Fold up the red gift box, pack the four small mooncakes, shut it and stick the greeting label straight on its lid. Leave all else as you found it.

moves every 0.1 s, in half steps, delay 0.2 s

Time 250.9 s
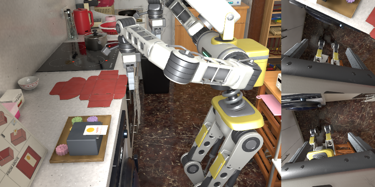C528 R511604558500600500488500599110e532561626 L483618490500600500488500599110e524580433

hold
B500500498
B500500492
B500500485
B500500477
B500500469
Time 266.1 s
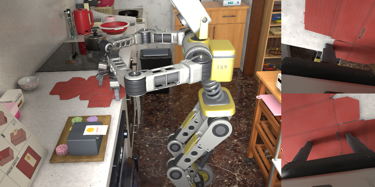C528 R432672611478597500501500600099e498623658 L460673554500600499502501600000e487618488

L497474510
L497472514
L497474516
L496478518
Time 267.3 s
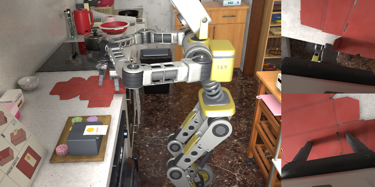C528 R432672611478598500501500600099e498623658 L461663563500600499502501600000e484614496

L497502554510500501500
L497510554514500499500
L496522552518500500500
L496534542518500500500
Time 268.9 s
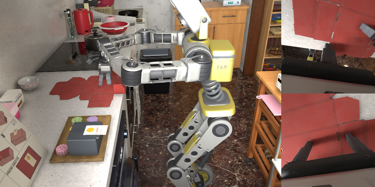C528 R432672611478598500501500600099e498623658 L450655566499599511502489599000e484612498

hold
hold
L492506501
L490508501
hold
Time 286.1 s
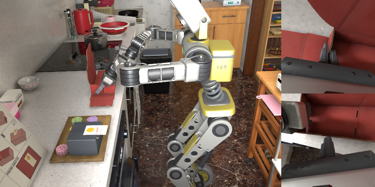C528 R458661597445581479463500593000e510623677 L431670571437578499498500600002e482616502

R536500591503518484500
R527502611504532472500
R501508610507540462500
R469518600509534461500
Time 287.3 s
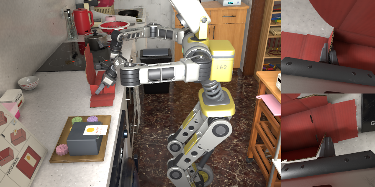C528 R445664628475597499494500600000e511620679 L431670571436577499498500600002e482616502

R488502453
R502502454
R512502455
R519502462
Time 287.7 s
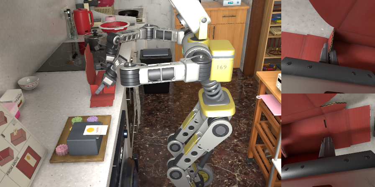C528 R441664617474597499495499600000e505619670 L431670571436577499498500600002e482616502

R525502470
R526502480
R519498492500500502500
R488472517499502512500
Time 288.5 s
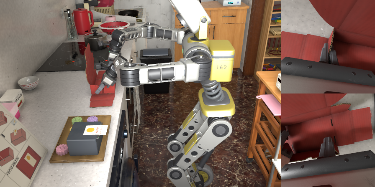C528 R442656615462592499495500600000e505617671 L431670571436577500499500600002e482616502

R440508593499500530500
R424524566499500534500
R413538531499500536500
R422536477500500528500
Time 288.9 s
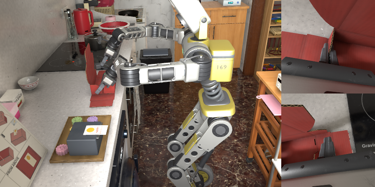C528 R426658636439579497495500600000e515622683 L431670571436577499499500600002e482616502

R445526439498500518500
R487516459
R526512496
R554512499
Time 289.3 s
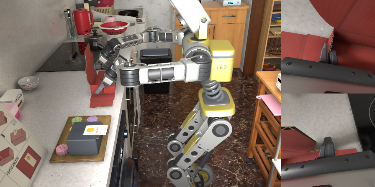C528 R415663631428570497495499600000e511626677 L431670571436577499498500600002e482616502

R567512490
R565510465
R555508445
R534506437
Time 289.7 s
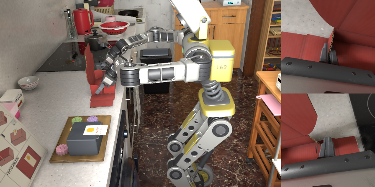C528 R427663629428569497495499600000e516627682 L431670571436577499498500600002e482616502

R511502439
R495504441
R481502446
R471502459500500500500
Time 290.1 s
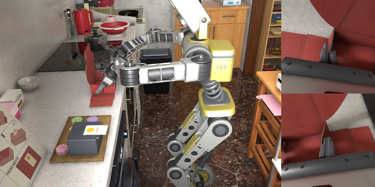C528 R432664615428569497495499600000e511629677 L431670571436577500499500600002e482616502

R468502471
R469502481
R475502488
R484502495
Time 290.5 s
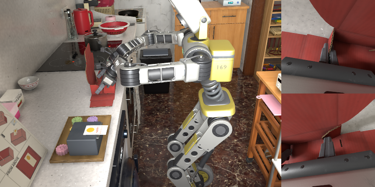C528 R427664608428569497496499600000e506629671 L431670571436577499499499600002e482616502

hold
hold
hold
R520464524499500488500
R542430548500498474500
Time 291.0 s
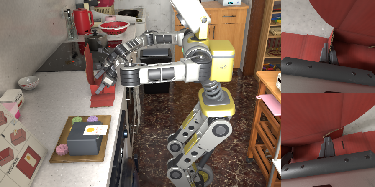C528 R425664606428570497495499600000e504629668 L431670570436577498497500600002e482616502

R536434575497496470500
R513460600493496469500 L506540503499500508500
R496478614488498471500 L506538503505500508500
R488486617488498473500 L506538503511500509500
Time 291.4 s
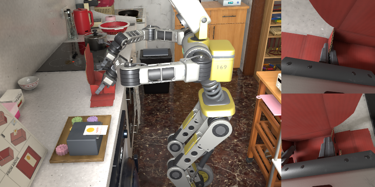C528 R432652619442581494493502600000e510620678 L431670571436576499498500600002e482616502

R486492617488498475500 L506538503515500509500
R486500613484498477500 L506538503515498509500
R488534591479500484500 L506538503515498509500
R492568566479500492500 L506538505513498509500
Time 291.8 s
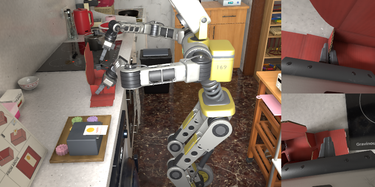C528 R430649644459590485493513599000e515618683 L431670571435576507499490599002e484618497

R496576526484500497500 L506538505507498509500
R498566496
R499540488
R498514496500500500500
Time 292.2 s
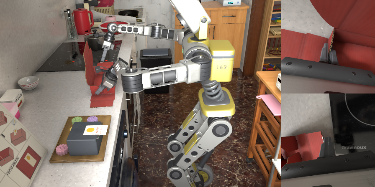C528 R429661655464589472494527596000e518625685 L431670570435575513499481598002e485619494

hold
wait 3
R496506502
hold
hold
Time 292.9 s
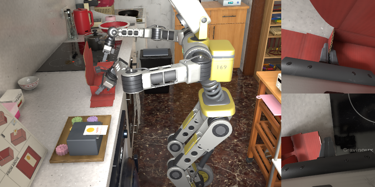C528 R429664654464589473494527596000e518626685 L431670570435574514499481598002e485619494

hold
R501486492498500500500
R504464482496500500500
R502446474494500499500
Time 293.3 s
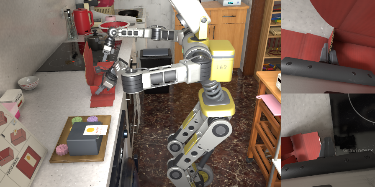C528 R429664653464589472494527596000e518625685 L431670570435574514499481598002e485619494

R501440464490500499500
R500446456484498499500 L506538504495496508500
R500458454480498498514 L506538504493496507500
R498474456480498498500 L504538504491496507500
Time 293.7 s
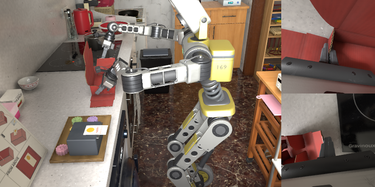C528 R430653649464588469495531595000e517622684 L431670571435575514499481598002e485619494

R498486456480500498520 L504538504489498507500
R497498460480500498500 L504538504487498507500
R497508460480500498516 L504538502487498507500
R497518460478500498500 L504538502487498507500
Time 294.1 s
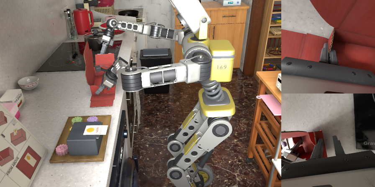C528 R430646639465583456494545589032e516622683 L431670571435575510499486599002e484618496

R498524458478500498510 L504540502487498507500
R500528454484500499500 L504540502487498507500
R500528452490500499500e498514496 L504540500489498507500
R500530450498500498500e493506491
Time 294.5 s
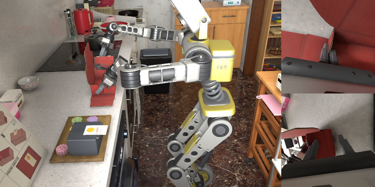C528 R431649630465575443495559581058e516627682 L431670571435576503499495600002e483617500

R500532452510500499497
R498538458534500503500 L504540500497500506500
R497542468552500506492
R494544479552500506500
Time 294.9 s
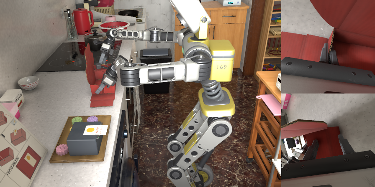C528 R431655619465574443495560580055e514629680 L431670571435576500498499600002e482616502

R491548493544502506491
R490554501538502503500
R492558499534500501490
R492550503532498501490
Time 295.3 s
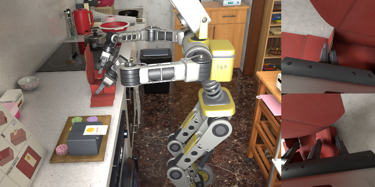C528 R430663615460588476494523597039e507624673 L431670571435576499498500600002e482616502

R494538499528498498488
R494524505516500497500
R496520506504498498490
R495514508
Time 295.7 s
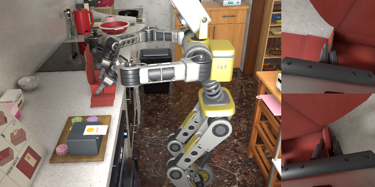C528 R430669617458591497494501600022e504623669 L431670571435576499498500600002e482616502

R496508506500498496492
R495500506
R496494500
hold
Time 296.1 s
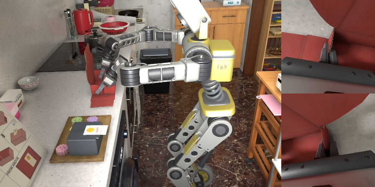C528 R429669618459591497494500600009e504622669 L431670571435576499498500600002e482616502

R494498499500500502500
R492506499499500512500
R490512501496500524500
R490520501495500532500
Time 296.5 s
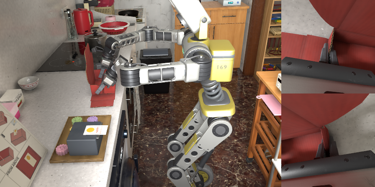C528 R429668618458591499494499600009e504622669 L431670571435576500498499600002e482616502

R492526501497500534500
R492534501497500532500
R496538502498500528504
R500540502499500516500
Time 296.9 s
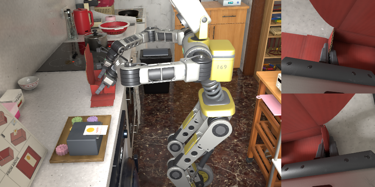C528 R427669618437577496494500600010e509626675 L431670571435576499498500600002e482616502

R504542502
hold
hold
R504542502502500504500
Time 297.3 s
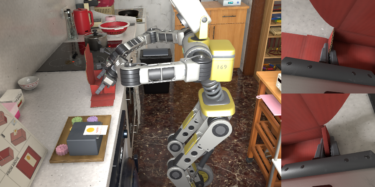C528 R427668618430572495494501600014e510627676 L431670571435576499498500600002e482616502

hold
hold
R507528507503502486500 L494528503497496506510
R511516507505502468500 L488516505497492506515
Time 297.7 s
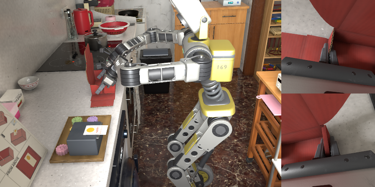C528 R427669618431572495493501600014e510627676 L431670571435576499498500600002e482616502

R511508507505502464500 L491506513
R512502505503500464500 L500494522
R510500501502500472500 L506482521500498504500
R506500501502500482500 L513464517500498500500
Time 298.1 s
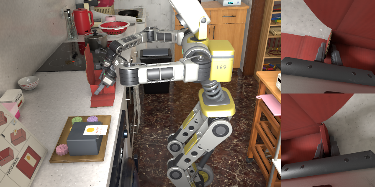C528 R430671619455589498494499600014e506623671 L430670573435576496495501600017e482617506

L523434508503500494500
R500500500500500498486 L529414490503502486496
L522428450508500481500
R500502500 L511458415512500477494
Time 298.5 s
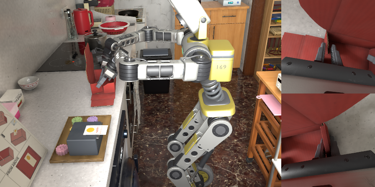C528 R431671619463593498493499600014e504622669 L434659575437578497495500600016e482612507

L503478394514502477500
R500502500498500500500 L499488390516502477495
R500502500492500499500 L499496390516502479500
R500502502486500499500 L501506396518502481500
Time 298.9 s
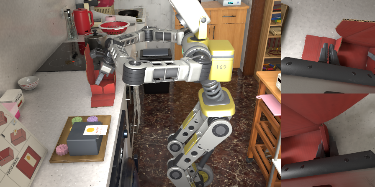C528 R431671619463593498493499600009e504622669 L436650556451587505495492600000e487608489

R500502502484500499500 L503536418521502488500
R500502502484500499500 L501566446522500496500
R500502502482500498500 L500572482514500499500
R500500502484500499500 L499560508506500501500
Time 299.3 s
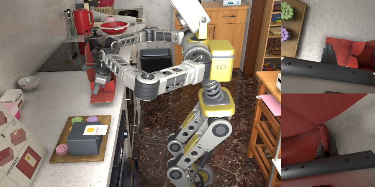C528 R431671619463592487493511599009e506624672 L436657535461590521495475597000e501615466

R500500502490500499500 L499536514
hold
hold
hold
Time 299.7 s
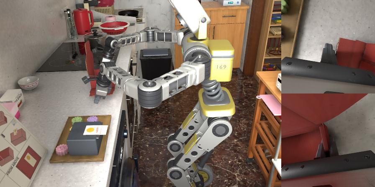C528 R431671619464591480493519598009e508625674 L436665536461589523495473596000e501619466

hold
hold
L502500500
R502498500 L504498500
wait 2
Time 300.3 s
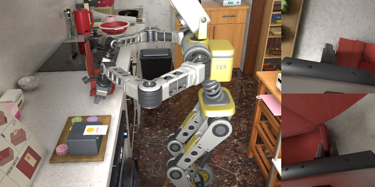C528 R431671619464591480493519598009e508625674 L436665536461589523495473596000e501619466

hold
Re500502500 L503480512502500500500e496486504
L504458524504500500500
L503442532506500501500
L499438538510500501500
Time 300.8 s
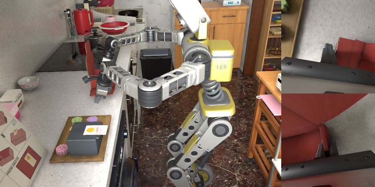C528 R431670619464591480493519598009e508625674 L437663537461589524495472596000e501618466

R501500494502502500500 L498444542514500499500
R501498494504500500500 L496456544520502500514
R501498494506500501500 L496472544522502502500
R500500496508500501500 L497486540520500502532
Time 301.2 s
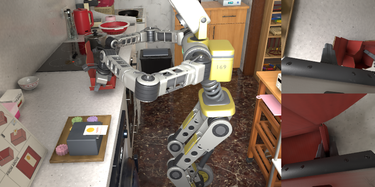C528 R431671620464591482494517598009e508625674 L437650544460587529494466594000e498614469

R500500496510500501500 L497496538520500502500
R500498496512500501500 L495508538520500502516
R500500496512500501500 L495516540520500502500
R500500498510500501500 L496520542520500502510
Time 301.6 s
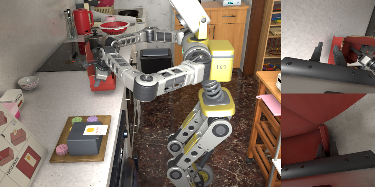C528 R431670619463592489494509599009e506623672 L436646554460580544495450586046e497616471

R500500498508498501500 L496524546518500502500
R502500498506498501500 L496526548512500501500
R500500498504500500500 L496528548502500500500e479504528
R500500500502500500500 L498530550490500499497
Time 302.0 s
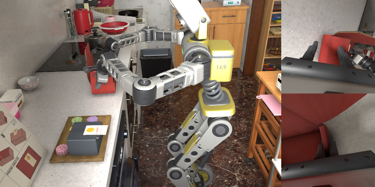C528 R431671619463593496494502600009e504622670 L435650563459573554496439579058e496620472

L496536544466500499500
L495540532448498500492
R500500498 L492542519448498502500
L492546505456498500491
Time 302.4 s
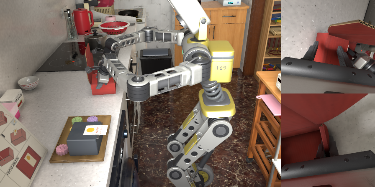C528 R431671619463593498493500600009e504623670 L434657573459578547495447584055e489619483

L494546497462498499500
L496550498464500499492
L497542494466502497500
L498530496472502496487
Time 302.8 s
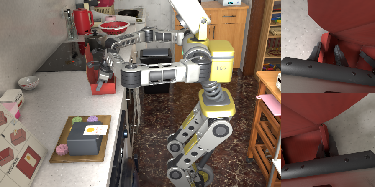C528 R431671619463593499494499600009e504623669 L433665575458589517494479598038e483615499

R500500498 L499516492484500499500
L499512488492500499490
L499506486496500498490
L501500488496500498490
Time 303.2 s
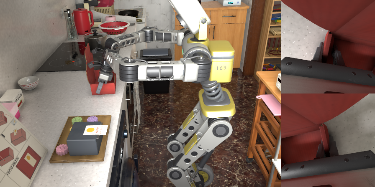C528 R431671619462593498494500600009e504623669 L432670574459591499494498600024e482614507

L501494490496500500491
L498488496498500500494
hold
L498494500500500502500
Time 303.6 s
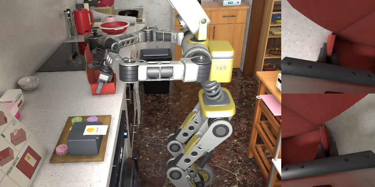C528 R431670619463593498494500600009e504623669 L432669571459591497494500600009e482613506

L496504500501500514500
L494510499500500526500
L494516499499500532500
L494522497499500534500
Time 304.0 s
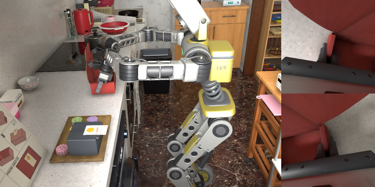C528 R431670619461592498494500600009e504623670 L432669571454589497494501600009e482613505

L496530498497500534500
L498536498497500530504
L502538498496500518500
hold
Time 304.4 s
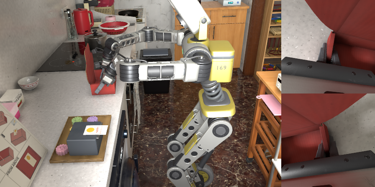C528 R431670619462593498494500600009e504622669 L430669571433574497495500600010e482613504

hold
hold
hold
hold
